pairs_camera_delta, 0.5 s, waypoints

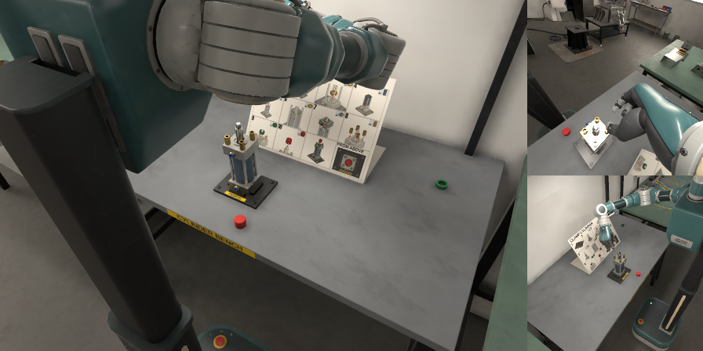R -76 -208 934, 0 96 29, -99 -5 14, 11, tips 14 28 124, 15 66 125, 6 43 74, -10 41 66, -21 39 60. Base. Camera 771, -6 -74 -67

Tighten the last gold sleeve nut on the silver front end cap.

position x=-3 y=-1 z=+3 rotation rx=-0.1 ry=+0.1 rz=-0.1 grip=-1 thumb thumb_x=+0 thumb_y=+0 thumb_z=+0 index index_x=+0 index_y=-1 index_z=+0 middle middle_x=+0 middle_y=+0 middle_z=+0 ring ring_x=+0 ring_y=+0 ring_z=+0 little little_x=+0 little_y=+0 little_z=+0 | base forward=-11 left=-34 turn_left=-0.1
